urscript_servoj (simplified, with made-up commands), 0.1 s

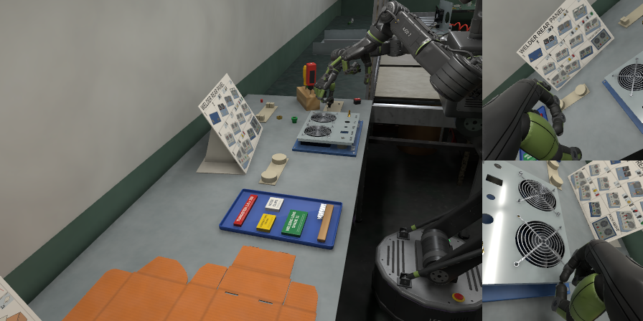R joints 79 48 -83 87 100 -53 -27, 549 -169 88, 1 3 -100, 50 86 3, 0, tips 18 35 106, 19 54 108, 6 43 70, -10 41 62, -21 40 56. L joints 127 69 -90 122 91 -90 54, 404 266 329, -1 -1 -100, -100 1 1, 61, tips 14 -6 125, 19 -31 88, 4 -132 119, -9 -33 68, -19 -34 62. Torso joints 424. Base. Camera 315 1497 690, 33 -82 -47, -94 -34 -7
right: servoj([1.3845, 0.8332, -1.4546, 1.5128, 1.7450, -0.9214, -0.4742])
right: rq_move(255)
right: set_thumb([0.018, 0.035, 0.106])
right: set_index([0.019, 0.054, 0.108])
right: set_middle([0.006, 0.043, 0.070])
right: set_ring([-0.010, 0.041, 0.062])
right: set_little([-0.021, 0.040, 0.056])
left: servoj([2.2079, 1.1975, -1.5632, 2.1366, 1.5820, -1.5697, 0.9355])
left: rq_move(94)
left: set_thumb([0.014, -0.006, 0.125])
left: set_index([0.019, -0.031, 0.088])
left: set_middle([0.004, -0.132, 0.119])
left: set_ring([-0.009, -0.033, 0.068])
left: set_little([-0.019, -0.034, 0.062])
set_torso([0.424])
set_base([0.000, 0.000, 0.0000])

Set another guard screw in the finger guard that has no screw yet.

right: servoj([1.4207, 0.7592, -1.5120, 1.5888, 1.6484, -0.8638, -0.2882])
right: rq_move(253)
right: set_thumb([0.018, 0.035, 0.105])
right: set_index([0.019, 0.052, 0.107])
right: set_little([-0.021, 0.040, 0.057])
left: servoj([2.2099, 1.1965, -1.5618, 2.1344, 1.5843, -1.5716, 0.9345])
left: rq_move(93)
left: set_thumb([0.014, -0.005, 0.125])
left: set_ring([-0.010, -0.033, 0.067])
left: set_little([-0.018, -0.034, 0.062])
set_torso([0.423])
